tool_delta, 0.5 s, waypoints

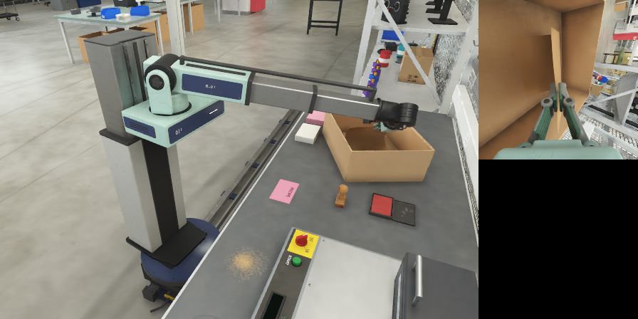R 565 620 1188, -1 61 79, 0 -80 61, 1. Base. Camera 1558, 0 55 84, 100 1 0

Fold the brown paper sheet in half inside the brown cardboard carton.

R500449573515500500499 B500500500
